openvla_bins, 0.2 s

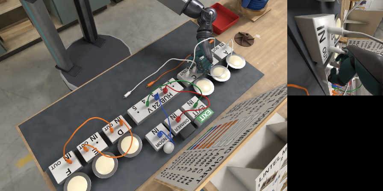R 217 -110 885, -64 72 26, 64 69 -35, 9, tips 17 27 104, 18 68 105, 6 35 82, -8 30 73, -18 31 65. Base. Camera 769, 1 -49 -87

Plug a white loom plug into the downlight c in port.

135 110 121 128 128 128 21 128 128 128 128 128 128 128 128 130 128 129 131 128 129 129 128 128 128
